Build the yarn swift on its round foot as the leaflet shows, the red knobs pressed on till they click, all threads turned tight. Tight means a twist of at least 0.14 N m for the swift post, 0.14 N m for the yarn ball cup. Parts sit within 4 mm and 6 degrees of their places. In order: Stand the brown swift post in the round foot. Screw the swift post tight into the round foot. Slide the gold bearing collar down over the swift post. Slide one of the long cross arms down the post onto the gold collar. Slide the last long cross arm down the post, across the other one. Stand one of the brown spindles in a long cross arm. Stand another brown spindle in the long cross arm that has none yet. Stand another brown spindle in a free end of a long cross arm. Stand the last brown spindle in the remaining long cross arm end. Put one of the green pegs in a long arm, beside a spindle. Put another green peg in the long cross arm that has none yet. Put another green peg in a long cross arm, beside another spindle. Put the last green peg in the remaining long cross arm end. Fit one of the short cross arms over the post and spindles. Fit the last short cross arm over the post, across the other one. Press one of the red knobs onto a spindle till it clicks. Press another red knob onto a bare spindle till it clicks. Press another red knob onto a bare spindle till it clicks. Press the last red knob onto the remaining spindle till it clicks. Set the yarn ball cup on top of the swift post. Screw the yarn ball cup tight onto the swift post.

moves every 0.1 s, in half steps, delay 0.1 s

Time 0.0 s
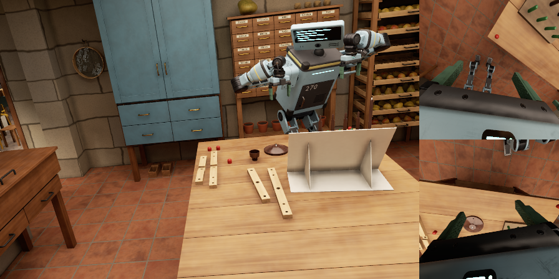C522 R594634738500600499594500534110e535614774 L699614739500600500406500467110e763573781

hold
L512508497500494500500
L531520496500486500500
L555534492500478500500
L575548488500468500500
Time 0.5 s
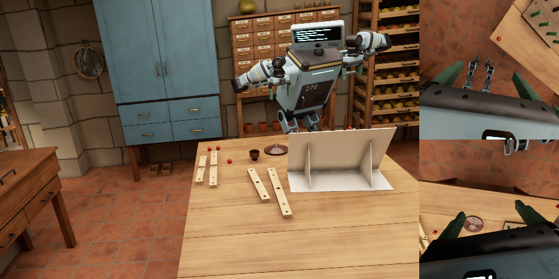C522 R594634738500600499594500534110e535614774 L704617739500600500408500460110e766574782

L590558487500460500500
L594560487500458500500e562528529
L596560486500458500500e560526534
L592558486500460500500
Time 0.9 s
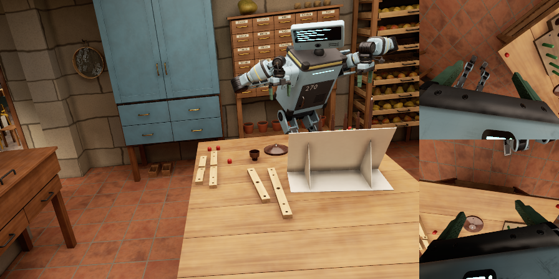C522 R594634738500600499594500534110e535614774 L723629736500600500424500435110e779580787

L580550489500466500500
L559536491500474500500
L534522494500484500500
L514508498
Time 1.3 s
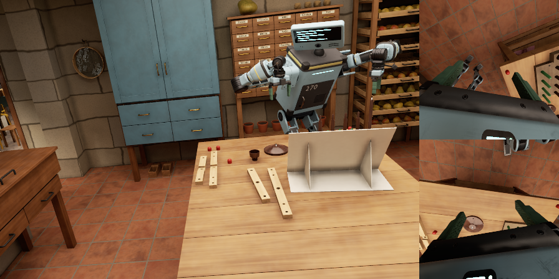C522 R594634738500600499594500534110e535614774 L739639733500600500441500419110e788586792

hold
L498500501
hold
hold
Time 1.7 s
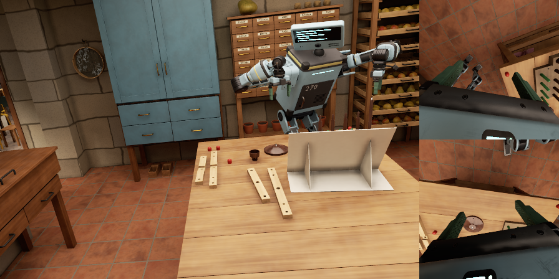C522 R594634738500600499594500534110e535614774 L740640733500600500442500419110e789587793

R500498500 L500496500
R500486500e500490500 L500484500499500498500e503516492
R500468500497500499500e501472502 L500464500e504526490
R500454500e500458504 L502452499e501516491
R501454502e501454502 L500454500e495512493
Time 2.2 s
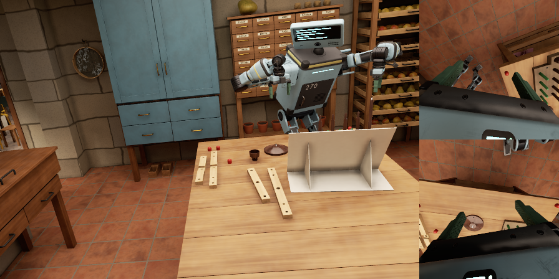C522 R594630738500600498594500534110e535611774 L739635733501600499442500419110e790590792

R500464500e500460500 L498466501e493512494
R499478498e501468502 L500482500e491512495
R501494497503500501500e499482503 L502498499e493512499
R502502499e500494500 L500506500e498510501
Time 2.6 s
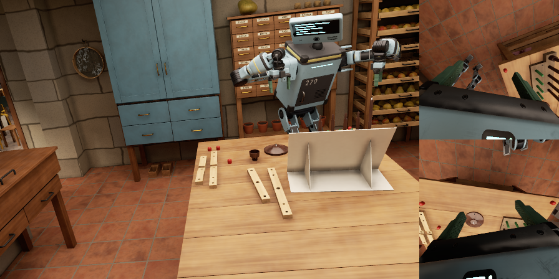C522 R594622738500600499594500534110e535603775 L739627733501600499442500419110e788592790

L500508500503500501500
hold
hold
hold
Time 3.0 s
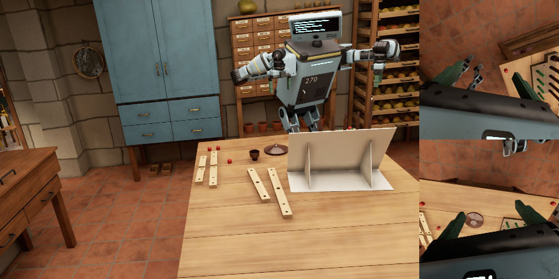C522 R594623738500600500594500534110e535602774 L740628733500600500442500419110e788593790

B501498500
B502494499
B503489499
B505485499
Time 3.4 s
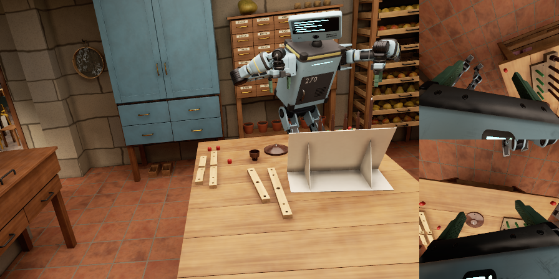C522 R594622738500600499594500534110e534602774 L739628733500600500442500419110e787593789

B506482499
B507479498
B508476498
B510472498
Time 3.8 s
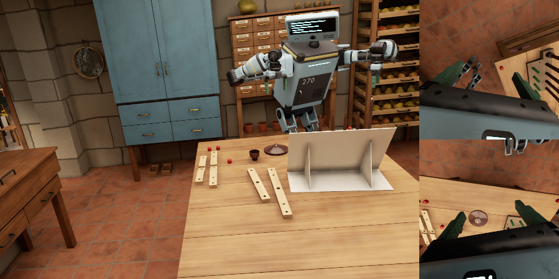C522 R587623733500600500594500533110e528602770 L732628727500600500442500419110e781593784

B510469498
B511467497
B511466497
B512464497
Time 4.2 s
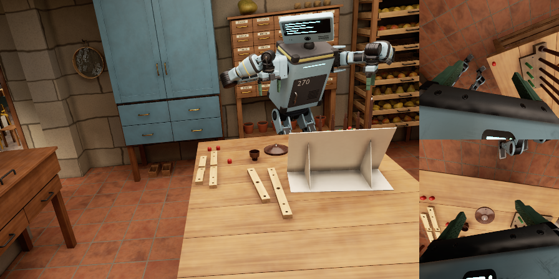C522 R575623725500600500594500533110e516602762 L720628718500600500441500419110e769593775

B512463497
B513462497
B513462497
B513462497
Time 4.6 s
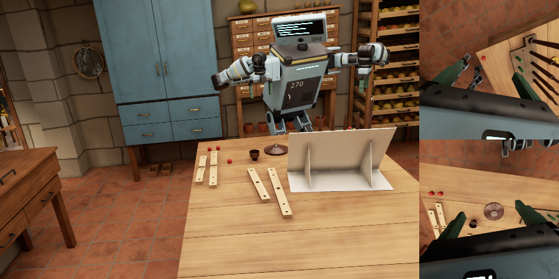C522 R560623716500600500595500532110e502602753 L705628707500600500440500420110e755593763

B512463497
B512464497
B511465497
B511467497
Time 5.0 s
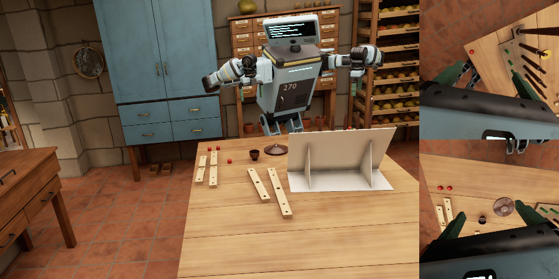C522 R546623706500600500595500531110e488602744 L690628696500600500440500420110e741593752

B510470497
B509472498
B508475498
B508478498
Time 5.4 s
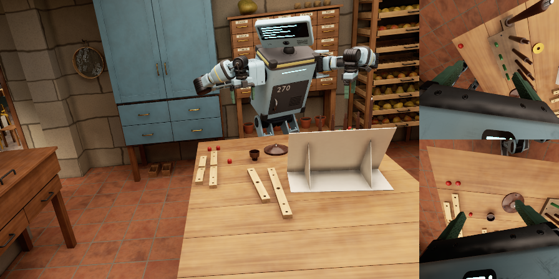C522 R533623698500600500595500530110e475602737 L678628687500600500439500421110e729593743

B506482498
B505486499
B504490499
B502494500
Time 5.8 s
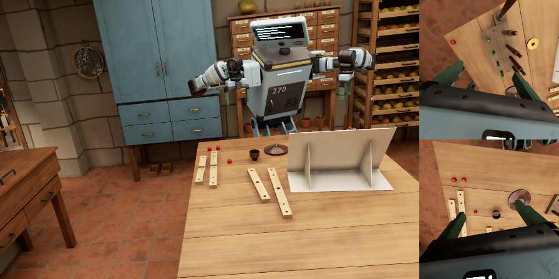C522 R525623693500600500595500530110e468602732 L670628682500600500438500421110e721593737

hold
hold
hold
hold
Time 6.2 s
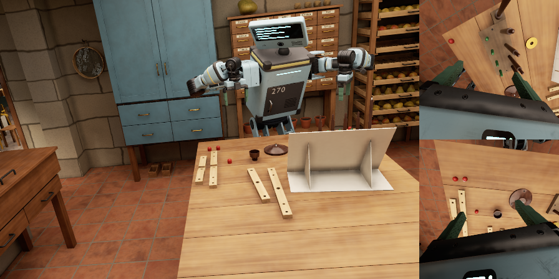C522 R524623693500600500595500530110e467602731 L669628681500600500438500421110e720593736

hold
E502500
E518500
E547500
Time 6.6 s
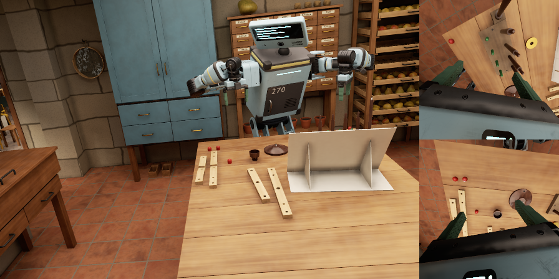C522 R524623693500600500595500530110e467602731 L669628681500600500438500421110e720593736

E582500
E608500
E620500
E613500
